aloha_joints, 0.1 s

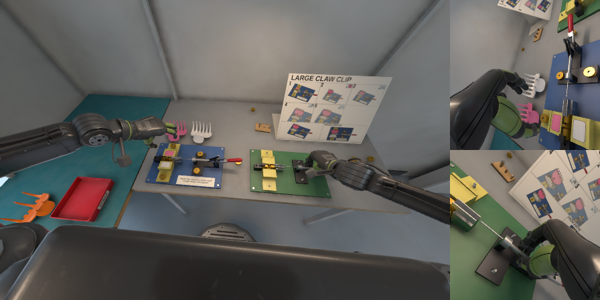R joints 38 78 -72 124 20 -49 67, 408 -322 50, 8 -7 -99, 99 8 7, 2, tips 15 38 124, 24 55 125, 7 53 125, -10 43 56, -22 42 51. L joints 71 84 -87 127 67 -31 -4, 420 265 159, 29 4 -95, -61 78 -16, 66, tips 15 -6 124, 24 -87 125, 6 -87 125, -10 -40 66, -22 -39 59. Torso joints 454. Base. Head 5 56. Camera 93 5 611, 56 5 -83, 9 -100 0
[1.234, 1.471, -1.518, 2.217, 1.167, -0.541, -0.078, 0.68, 0.015, -0.006, 0.124, 0.024, -0.087, 0.125, 0.006, -0.087, 0.125, -0.010, -0.040, 0.066, -0.022, -0.039, 0.059, 0.669, 1.355, -1.249, 2.161, 0.342, -0.856, 1.161, 0.02, 0.015, 0.038, 0.124, 0.024, 0.055, 0.125, 0.007, 0.053, 0.125, -0.010, 0.043, 0.056, -0.022, 0.042, 0.051, 0.454, 0.000, 0.000, 0.000, 0.086, 0.978]

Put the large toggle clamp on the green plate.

[1.234, 1.470, -1.519, 2.216, 1.168, -0.540, -0.079, 0.57, 0.015, -0.016, 0.124, 0.024, -0.082, 0.125, 0.006, -0.077, 0.125, -0.010, -0.040, 0.067, -0.022, -0.039, 0.059, 0.667, 1.351, -1.249, 2.159, 0.339, -0.859, 1.162, 0.00, 0.015, 0.046, 0.121, 0.023, 0.053, 0.124, 0.006, 0.047, 0.121, -0.010, 0.043, 0.056, -0.021, 0.041, 0.051, 0.454, 0.000, 0.000, 0.000, 0.086, 0.978]
